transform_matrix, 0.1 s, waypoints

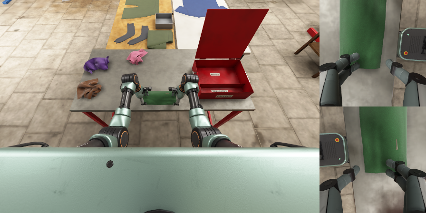R 544 -106 909, 7 24 -97, 100 -2 7, 55, tips 0 -37 146, 12 36 147, -12 36 146. L 545 101 910, 7 -25 -97, -100 -2 -7, 55, tips 0 37 145, 12 -36 146, -12 -36 146. Base. Head 0 63. Camera 117 0 1637, 45 0 -89, 0 -100 0
right matrix: 0.000 0.998 0.070 0.544 0.972 -0.017 0.236 -0.106 0.237 0.068 -0.969 0.909; gripper: 0.055; thumb: 0.000 -0.037 0.146; index: 0.012 0.036 0.147; middle: -0.012 0.036 0.146
left matrix: -0.001 -0.997 0.071 0.545 -0.968 -0.016 -0.249 0.101 0.249 -0.069 -0.966 0.910; gripper: 0.055; thumb: 0.000 0.037 0.145; index: 0.012 -0.036 0.146; middle: -0.012 -0.036 0.146
base: 0.000 0.000 0.000
head: 0.001 1.101

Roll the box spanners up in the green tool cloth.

right matrix: 0.000 0.998 0.068 0.544 0.971 -0.016 0.239 -0.106 0.239 0.066 -0.969 0.893; thumb: 0.000 -0.037 0.145; index: 0.012 0.035 0.146; middle: -0.012 0.035 0.147
left matrix: -0.001 -0.998 0.069 0.544 -0.966 -0.017 -0.259 0.100 0.260 -0.067 -0.963 0.892
base: 0.001 0.000 0.000
head: -0.001 1.100
